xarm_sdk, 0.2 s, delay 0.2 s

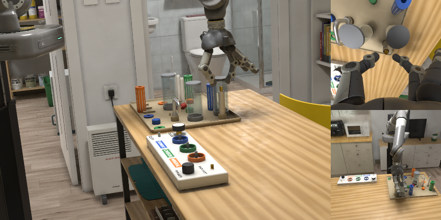R 677 249 149, 2 2 -100, 79 62 3, 35, tips 0 -30 176, 30 125 157, 0 28 178, -30 125 157. Base. Camera 951 -1618 534, -24 94 -25, 97 23 -7
arm.set_servo_cartesian([677.2, 249.2, 149.1, 178.3, 0.1, 128.0])
arm.set_gripper_position(197)
arm.move_thumb(0.0, -30.3, 175.6)
arm.move_index(30.3, 124.6, 156.9)
arm.move_middle(0.0, 28.3, 178.2)
arm.move_ring(-30.3, 124.9, 156.9)
base.move(0.0, 0.0, 0.0)

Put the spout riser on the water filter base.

arm.set_servo_cartesian([677.5, 250.0, 108.8, 178.3, 0.0, 128.1])
arm.set_gripper_position(200)
arm.move_thumb(0.0, -30.8, 175.7)
arm.move_middle(0.0, 28.5, 178.4)
arm.move_ring(-30.3, 124.8, 157.0)
